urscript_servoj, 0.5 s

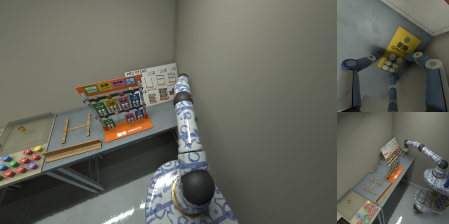R joints 15 73 -22 40 20 69 62, 655 -263 17, 0 -5 -100, -3 -100 5, 68, tips 0 -42 147, 37 21 147, -36 21 147. Torso joints 537. Base. Head -22 48. Camera 13 121 740, 62 -25 -74, -38 -93 0
servoj([0.2695, 1.2684, -0.3922, 0.6948, 0.3493, 1.2032, 1.0875])
rq_move(134)
set_thumb([0.000, -0.042, 0.147])
set_index([0.037, 0.021, 0.147])
set_middle([-0.036, 0.021, 0.147])
set_torso([0.537])
set_base([0.000, 0.000, 0.0000])
set_head([-0.3845, 0.8388])

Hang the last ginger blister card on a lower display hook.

rq_move(187)
set_thumb([0.000, -0.028, 0.146])
set_index([0.029, 0.017, 0.147])
set_middle([-0.028, 0.016, 0.146])
